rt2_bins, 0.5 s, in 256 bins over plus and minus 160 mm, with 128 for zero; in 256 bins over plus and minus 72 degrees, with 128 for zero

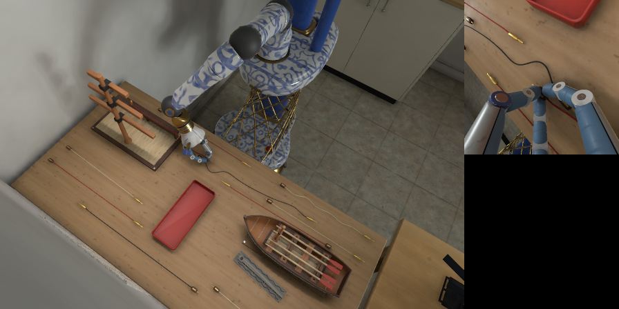R 574 37 32, 2 57 -82, -1 -82 -57, 7, tips 0 -10 146, 11 3 145, -12 4 145. Base. Camera 1037 388 1152, -42 -22 -88, -55 83 6

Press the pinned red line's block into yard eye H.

0 103 128 122 128 128 128 255 128 128 128 128 128 128 128 128 128 128 128 128
